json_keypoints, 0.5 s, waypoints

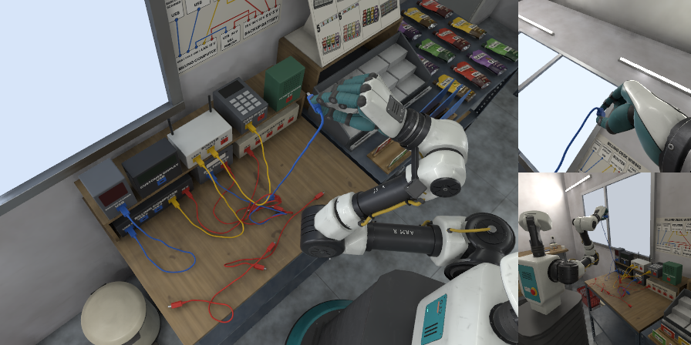R 429 -190 1470, 94 -3 -34, 34 10 93, 4, tips 15 33 124, 16 59 126, 7 45 63, -10 43 56, -22 42 51. Base. Camera 398 256 1967, 14 -49 -86, -94 -35 5
{"arm": {"points": [316.3, -186.4, 1510.8, 424.9, -191.4, 1458.6, 433.1, -189.0, 1481.0], "thumb": [14.9, 33.1, 124.4], "index": [16.4, 59.2, 125.7], "middle": [6.5, 45.0, 62.7], "ring": [-10.3, 43.2, 55.9], "little": [-22.1, 42.1, 50.9]}, "base": [0.0, 0.0, 0.000]}

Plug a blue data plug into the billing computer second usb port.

{"arm": {"points": [310.5, -189.1, 1512.8, 420.3, -193.9, 1463.6, 427.0, -192.4, 1482.4], "thumb": [17.7, 46.8, 120.6], "index": [17.6, 46.8, 121.6], "ring": [-10.8, 43.6, 55.3], "little": [-21.4, 41.3, 51.3]}}
